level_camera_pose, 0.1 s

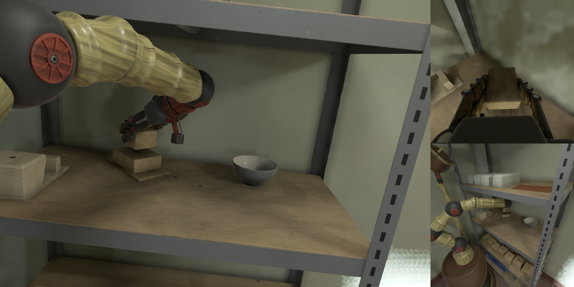R -194 235 869, -58 56 59, 72 0 70, 69. Camera 345, 3 27 96, 99 -10 0
R452559467442556559572500570069

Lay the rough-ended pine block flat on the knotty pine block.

R452560467442556559572500570060
